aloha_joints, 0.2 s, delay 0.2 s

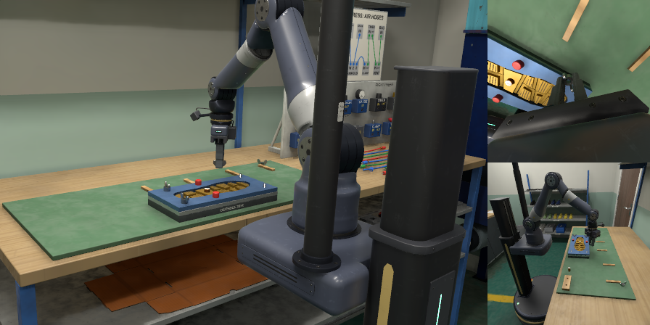R joints 7 41 82 0 56 -55, 538 -61 95, 0 1 -100, 73 -68 0, 18. Torso joints 522. Base. Camera -616 796 457, 75 -62 -24, -63 -78 4
[0.130, 0.722, 1.437, 0.007, 0.981, -0.959, 0.16, 0.522, 0.000, 0.000, 0.000]

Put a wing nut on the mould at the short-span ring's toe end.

[0.256, 0.701, 1.525, 0.003, 0.916, -1.083, 0.08, 0.522, 0.000, 0.000, 0.000]
